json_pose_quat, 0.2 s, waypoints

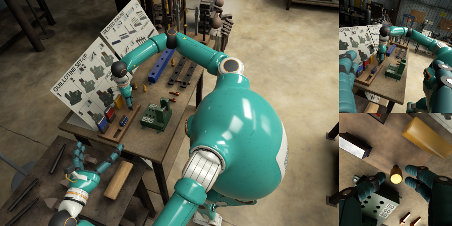R 523 -66 76, 0 0 -100, 58 -82 0, 33, tips 0 -26 145, 12 25 147, -12 24 146. L 373 313 341, 19 -98 -7, -96 -21 20, 126, tips 0 75 145, 12 -74 147, -12 -74 147. Base. Camera -15 556 982, 28 -55 -79, -93 -37 -7
{"right": {"position": [0.523, -0.066, 0.076], "rotation": [0.001, 0.953, 0.304, 0.000], "gripper": 0.033, "thumb": [0.000, -0.026, 0.145], "index": [0.012, 0.025, 0.147], "middle": [-0.012, 0.024, 0.146]}, "left": {"position": [0.373, 0.313, 0.341], "rotation": [0.483, 0.610, -0.405, 0.480], "gripper": 0.126, "thumb": [0.000, 0.075, 0.145], "index": [0.012, -0.074, 0.147], "middle": [-0.012, -0.074, 0.147]}, "base": [0.000, 0.000, 0.000]}

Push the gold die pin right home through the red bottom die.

{"right": {"position": [0.523, -0.066, 0.075]}}
